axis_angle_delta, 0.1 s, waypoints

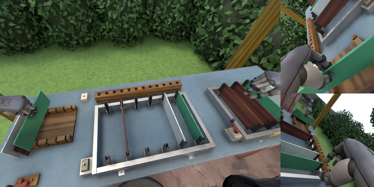R 385 -499 276, 18 47 -87, 32 81 50, 10, tips 15 29 125, 15 65 125, 6 43 74, -10 41 66, -21 39 60. L 496 464 151, 18 -9 -98, -4 99 -10, 0, tips 15 -38 124, 25 -53 126, 5 -54 125, -10 -43 56, -22 -42 51. Base. Camera 127 -10 660, 64 -9 -76, -13 -99 0

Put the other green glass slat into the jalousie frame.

right position: 0.0 0.0 0.0; rotation: -0.38 -0.37 0.85 0.5; gripper: 1.0; thumb: 0.0 0.1 -0.1; index: 0.0 -0.1 0.0; middle: 0.0 0.0 0.0; ring: 0.0 0.0 0.0; little: 0.0 0.0 0.0
left position: -1.4 -8.9 2.4; rotation: 0.93 -0.03 -0.36 0.2; thumb: 0.3 -2.1 -0.8; index: -0.3 1.1 -0.5; middle: 0.0 0.9 -0.5; ring: 0.0 0.0 0.0; little: 0.0 0.0 0.0
base: 0.0 0.0 0.0
